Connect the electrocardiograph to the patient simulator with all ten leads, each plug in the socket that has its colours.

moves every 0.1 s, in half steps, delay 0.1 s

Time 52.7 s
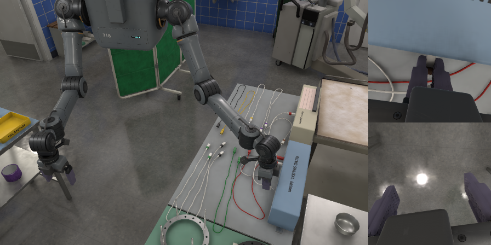C540 R369725432500600500402500520094e371672523 L576738429513599495458500409011e519671505

L514498494
L516498493499500499500
L517496492
L518494490499500496500
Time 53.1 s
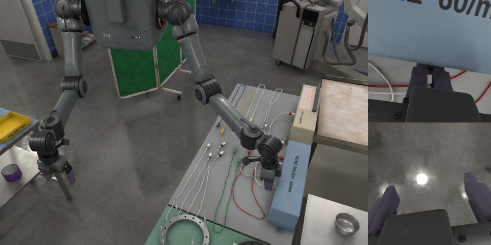C540 R369725432500600500402500520094e371672523 L579738428513599494458500409011e521669503

L520494492
L523492489497500494500
L526492489
L523492489
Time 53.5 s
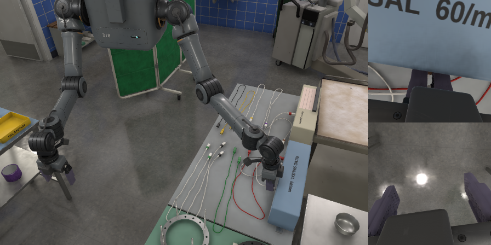C540 R368725433500600500402500520094e371672523 L580738427514599495458501409011e522668502

hold
L510496496497500497500
L499498501497500500500
L496500501
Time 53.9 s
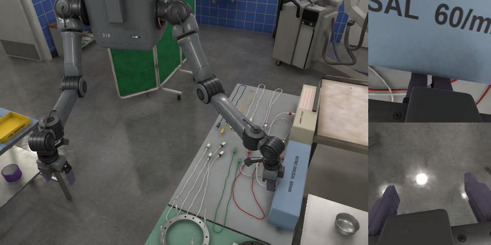C540 R369725433500600500402500520094e371672523 L580737427513599495458501409011e522667502

hold
hold
L497500503500500500510
L497500503500500500507
hold
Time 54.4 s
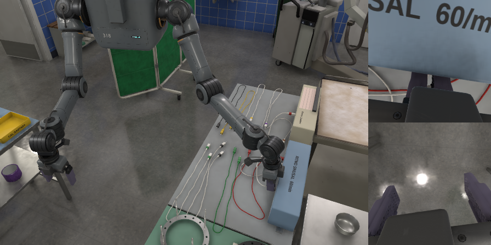C540 R369725432500600500402500520094e371672523 L580738427513599493458500409011e521669503

hold
hold
L497500500
L497496500
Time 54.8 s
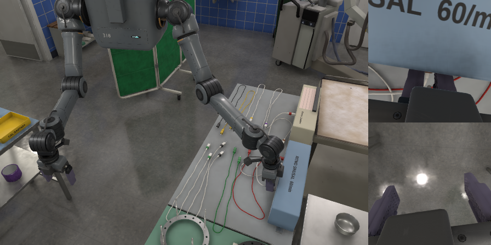C540 R369725432500600500402500520094e371672523 L580737427513599494458500409018e521669503

L494480503
L491464511501502499500
L494462528501508499500
L501468547499516499500
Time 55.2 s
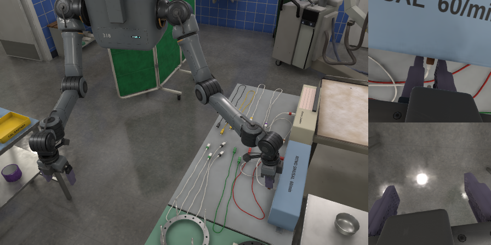C540 R369725432500600500402500520094e371672523 L579732429514599494457500410018e521670506

L511484568497526497500
L516496585499534496500
L519502594497536494500
L522502594496536496500
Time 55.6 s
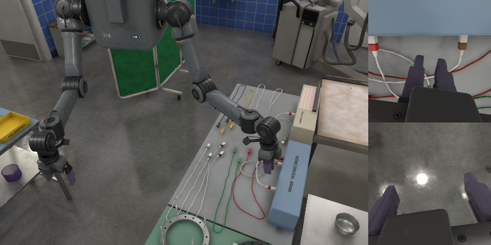C540 R369725432500600500402500520094e371672523 L582729447515598488436500423018e515680523

L522502594496536496500
L520500592496538496500
L520502592496538496500
L520502592496536496500
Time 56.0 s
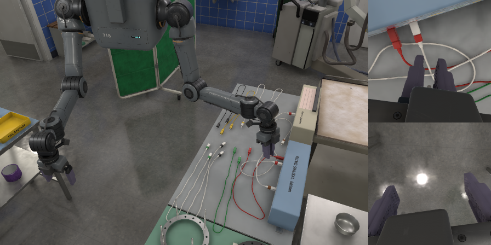C540 R369725432500600500402500520094e371672523 L586729468513597480417500445018e504684530

L522500591497536497500
L522500591496536499500
L523500592494536497500
L520502595494536497500
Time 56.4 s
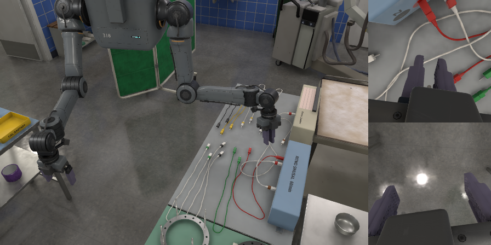C540 R369725432500600500402500520094e371672523 L591729488509596473405500470018e499683523

L520502595496536499500
L522500594496536499500
L520500592494536500500
L519500594494538500500
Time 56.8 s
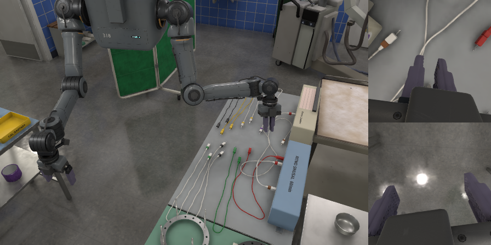C540 R369725432500600500402500520094e371672523 L595729506503595468400501494018e504680517

L522500594496538501500e579482501
L522500594496536501500
L522500588496534501500
L518500578496530501500e552492541
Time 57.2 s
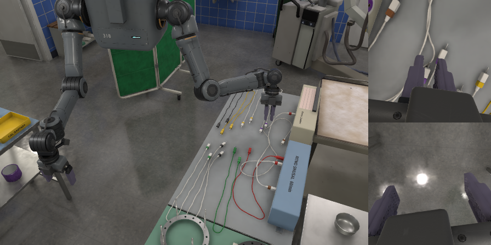C540 R369725432500600500402500520094e371672523 L599729527493593464402501522018e520676516

L512500558497522500500e529498538
L508500537499514501500e515502527
L503500517500508500500e507502516
hold
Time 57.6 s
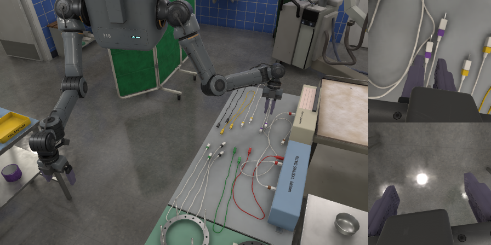C540 R369725432500600500402500520094e371672523 L602729538486592463407501537018e529675524

hold
hold
L499518496
L497538491500498503500
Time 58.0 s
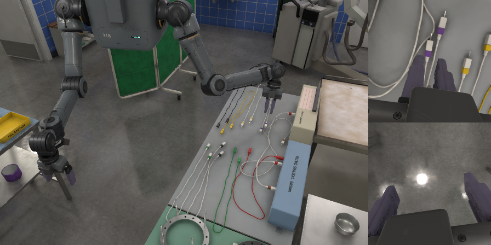C540 R369725432500600500402500520094e371672523 L602731538487592464407501537018e528676525

L494556489
L496564487
L496554484
L496536487
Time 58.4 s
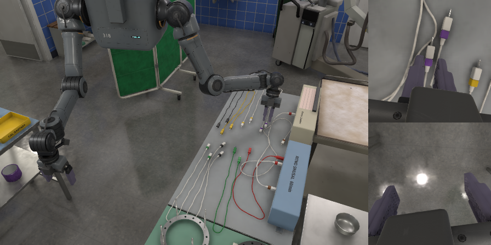C540 R369725432500600500402500520094e371672523 L601743535485592464407499536018e526678530

L499518493
hold
L500500500
L500500500500498500482
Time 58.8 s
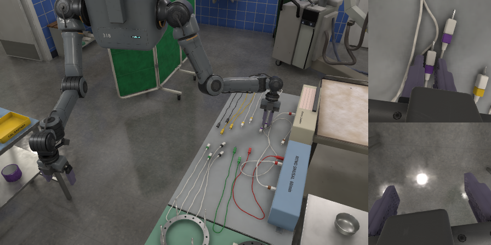C540 R369725432500600500402500520094e371672523 L601745534486592464407500536018e526678531

hold
L500500500500500500500
hold
hold
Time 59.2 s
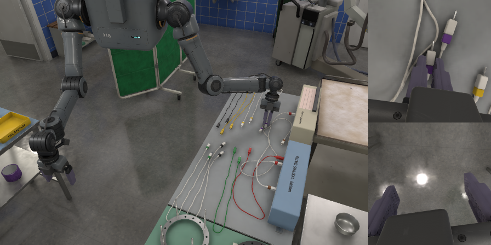C540 R369725432500600500402500520094e371672523 L601745534486592464406499535011e525678530

hold
L500482500500496500500
L499462499500488500500
L497446489500480500500
L493440476500476500500e472498452
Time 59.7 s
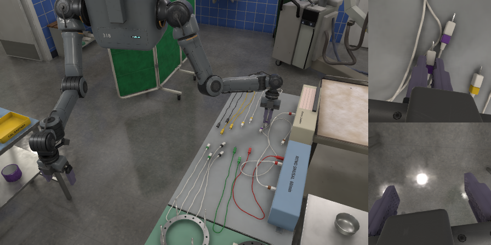C540 R369725432500600500402500520094e371672523 L600740534488592463404500529011e524678525

L485454450500472500500
L475474426500470500500
L470490409500470500500
L468498402500470500500
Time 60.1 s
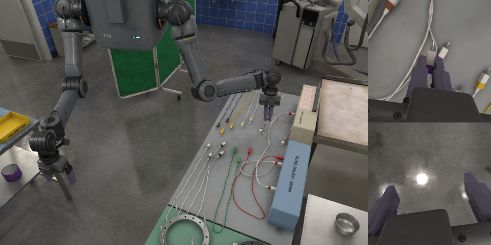C540 R369725432500600500402500520094e371672523 L597731521497592462400500508011e511678514

L470502401500470500500
L470502401499470501500
L468500399499470501500
L470500401499470499500
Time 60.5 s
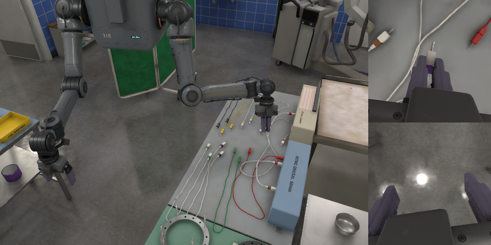C540 R369725432500600500402500520094e371672523 L590731499505592462401499485011e496680513

L471500402499470499500
L471500402500470500500
L470500401500470500500
L468500399499470499500
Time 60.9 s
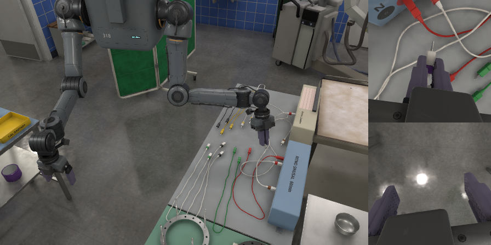C540 R369725432500600500402500520094e371672523 L584731480513592464406500465011e489682520

L467500401499470499500
L468498402499470501500
L470498401499470501500
L468500399500470500500
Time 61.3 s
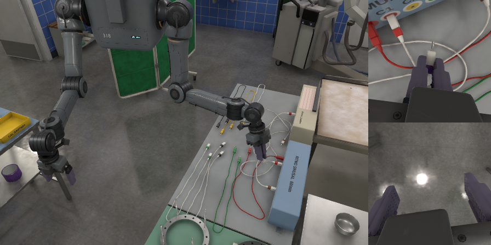C540 R369725432500600500402500520094e371672523 L577731459522592468417500444011e492685529

L467500401500472500500
L467498401500472500500
L468498399500470500500
L470500401500470500500e521464412
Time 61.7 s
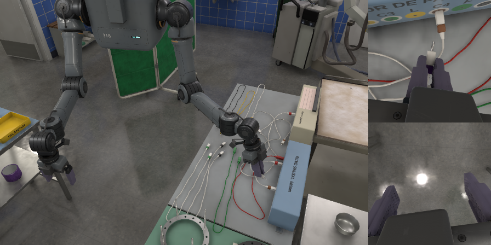C540 R369725432500600500402500520094e371672523 L569731434529592475434500425011e505681519

L468500402500472500500
L470500404500472500500
L484508418500476500500
L496518433500482500500
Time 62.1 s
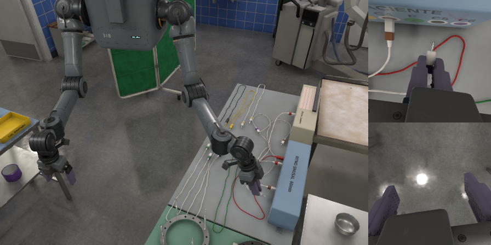C540 R369725432500600500402500520094e371672523 L563732413534592482452500412011e506669497

L507526459500490500500
L511526480
L509520494
hold
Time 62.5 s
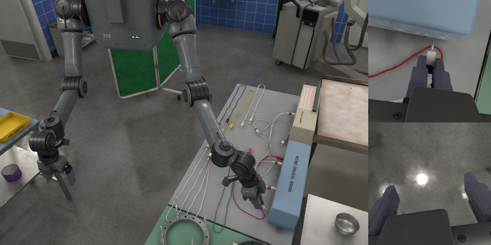C540 R369725432500600500402500520094e371672523 L565737405535592485458501409011e508661488

hold
hold
L501500499499500501500
L506498494
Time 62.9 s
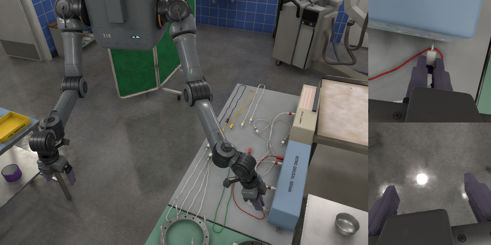C540 R369725432500600500402500520094e371672523 L565737405535592484458500409011e508661488

L510498493
L514498492
L516498493499500499500
L521496490
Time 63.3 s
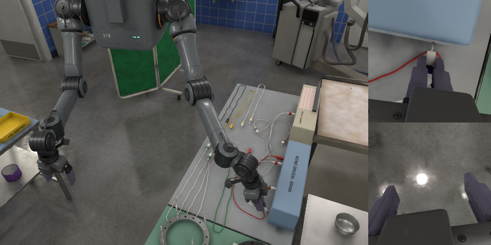C540 R369725433500600500402500520094e371672523 L566737404534593484458500409011e510659486

L527496487497502497500
L523494489497502497500
L520494489497500494500
L520492489497500494500
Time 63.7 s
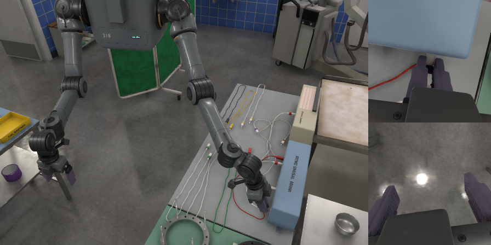C540 R369725433500600500402500520094e371672523 L569737403535592484458500409011e512657485

L523492489
L524492487
hold
L523492489
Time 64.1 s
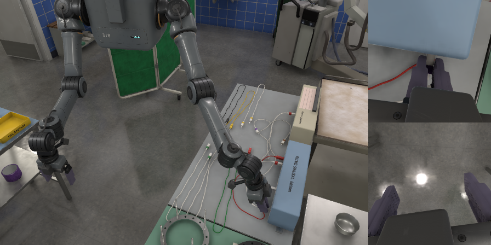C540 R368725433500600500402500520094e371672523 L569737402535592484458500409011e512656484

L518494490
L513494493
L507494496497500497500
L503496497
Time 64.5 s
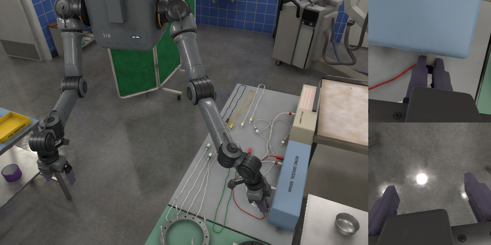C540 R369725433500600500402500520094e371672523 L569737403535592484458500409011e512657485

L500498500499500499500
L496500501500500500500
hold
hold
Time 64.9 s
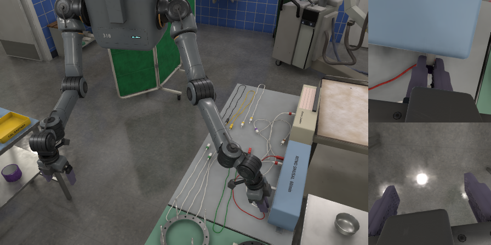C540 R369725432500600500402500520094e371672523 L569737403535592483458500409011e511658485

hold
L496500501501500501510
L496500501501500501507
hold
hold
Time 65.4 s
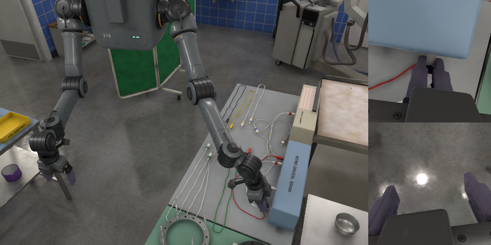C540 R369725432500600500402500520094e371672523 L569737403535592484458500409012e511657485

L496500501
hold
L497492503500500500524
L494474506
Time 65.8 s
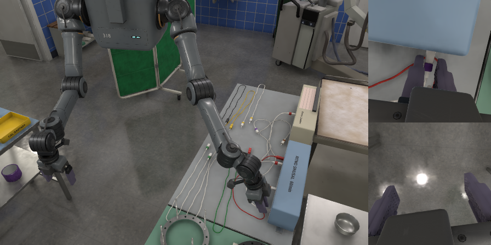C540 R369725432500600500402500520094e371672523 L568737403535592484458500409018e511658486

L494464517
L503466534500502500500
L516478557
L532492578501504501500
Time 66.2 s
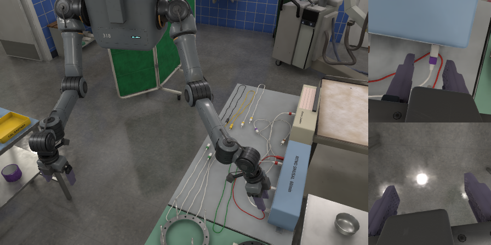C540 R369725432500600500402500520094e371672523 L568729408534592483457500410042e509667495

L540500589500506503500
L544502594501506501500
L543502595501504501500
L543502592501504501500
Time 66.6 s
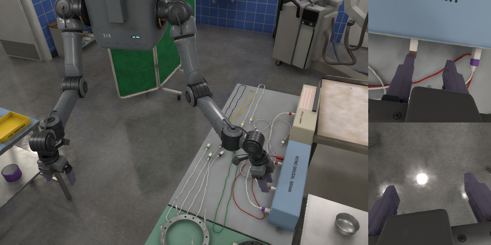C540 R369725432500600500402500520094e371672523 L577729428532593482453499412042e510677511

L543502592501504501500
L543502592503504503500
L543502592503506503500
L543500592501506501500
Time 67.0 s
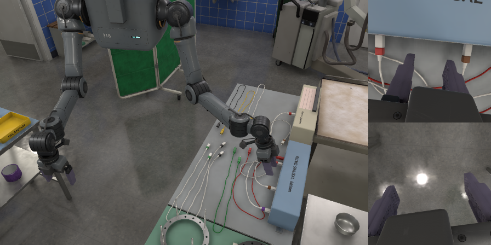C540 R369725432500600500402500520094e371672523 L586729448530594482450500413042e509682523

L542502594501504501500
L542502594501504501500
L543500592501506501500
L542500591501506501500
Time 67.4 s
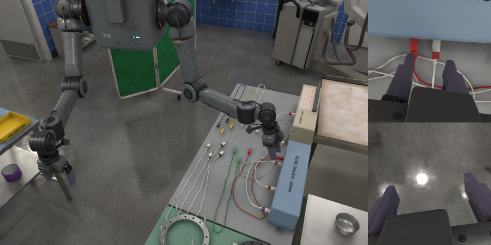C540 R369725432500600500402500520094e371672523 L595729469528594482447499415042e506684529

L540502592501504501500
L542502594501504501500
L542502591501504501500
L539500582501504501500
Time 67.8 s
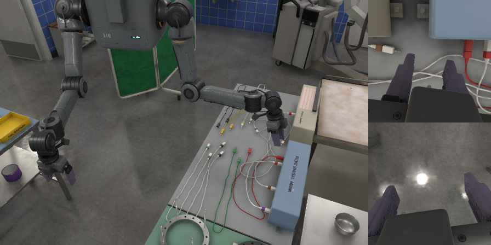C540 R369725432500600500402500520094e371672523 L605730490526595481443499418042e506684529

L532500567501504501500
L522500548
L513500527
L504500510
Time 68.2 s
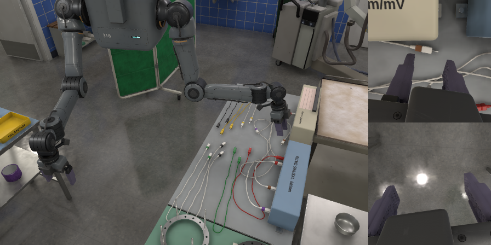C540 R369725432500600500402500520094e371672523 L611730503525595481441499419042e509683529

hold
L500500500
hold
L501510499500502500500
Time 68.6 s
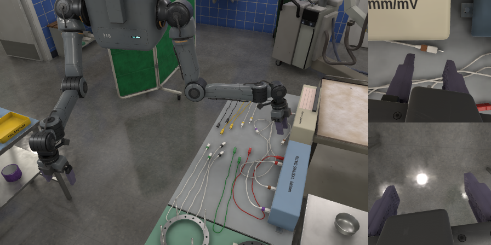C540 R369725432500600500402500520094e371672523 L611730503525595481441499419042e509683529

L503526497
L507544496501502499500
L509560494501502499500
L509560494
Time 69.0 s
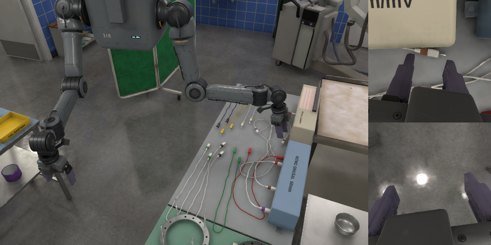C540 R369725432500600500402500520094e371672523 L612739503525595482440500420042e510683528

L507544493
L506526494
hold
hold
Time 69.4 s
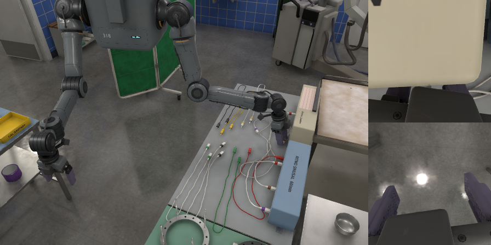C540 R369725432500600500402500520094e371672523 L614745502525595481440500420042e511682527

L499500501500500500460
L500500500500500500460
L500502500500500500460
hold
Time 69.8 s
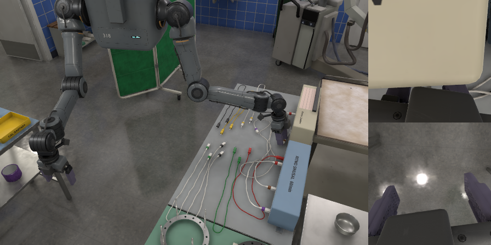C540 R369725432500600500402500520094e371672523 L614745502525595481440500420041e511682527

L499500501501500501465
hold
L500502500
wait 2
L487498507
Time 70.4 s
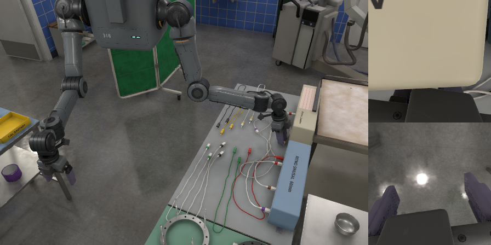C540 R369725432500600500402500520094e371672523 L614745502525595482440500420031e512682527

L473496513
L462498518
L457500519
L466502517
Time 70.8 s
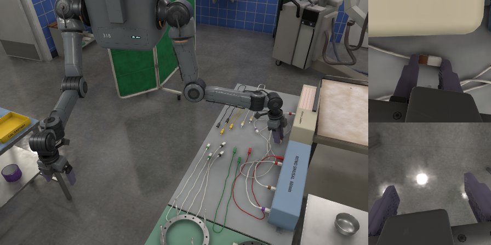C540 R369725432500600500402500520094e371672523 L607745505525595482440500420031e504684529

L474504511500502500511
hold
L497502503500500500500
hold
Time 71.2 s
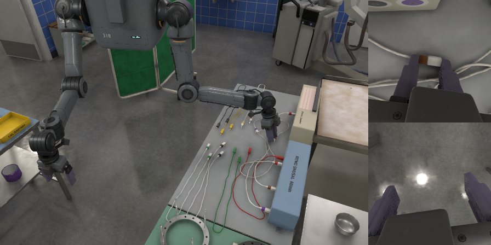C540 R369725432500600500402500520094e371672523 L603745507525595482439500421031e500685529

L500500500
hold
hold
hold
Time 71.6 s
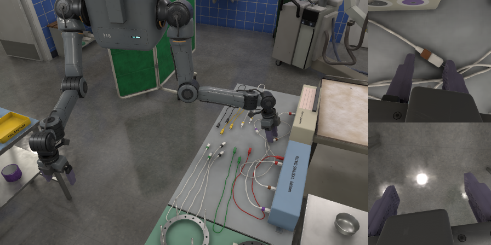C540 R369725432500600500402500520094e371672523 L603745507525595482439500420042e500685529

hold
L500480500
L500460500500500500477
L500444500
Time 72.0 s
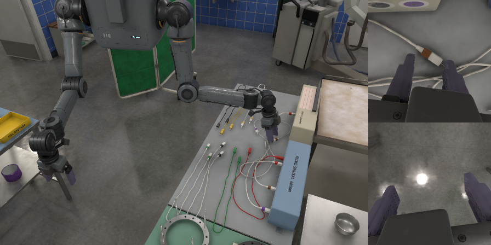C540 R369725432500600500402500520094e371672523 L603741507525595482440501420042e500685530

L499436499500504500500
L500446500501516501500
L501466499501526504500
L503482500501532504500
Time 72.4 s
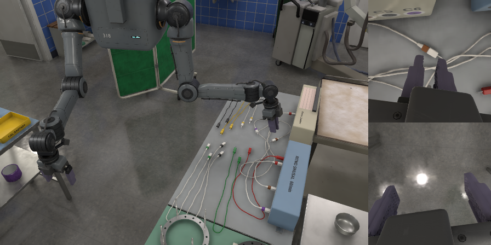C540 R369725432500600500402500520094e371672523 L603730507522596480431500427019e502685530

L503492500503536503500
L500500500503536503500
L500500500503534503500
L500500500504534501500
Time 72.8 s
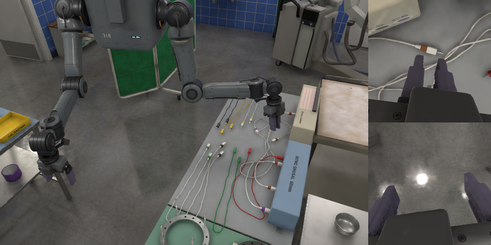C540 R369725432500600500402500520094e371672523 L603729507515596477416500446019e505684528

L500500500504536501500
L501500501503536503500
L503500500501536501500
L503500500503534500500
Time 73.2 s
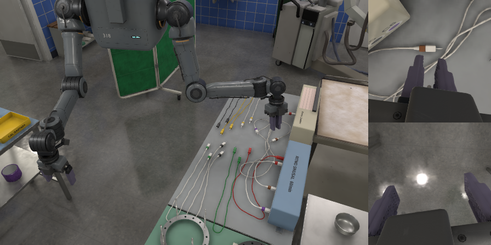C540 R369725432500600500402500520094e371672523 L603729507506597477403500474019e510682526

L500500500504534501500
L500500500506536500500
L501500501504536499500
L500500500503534500500
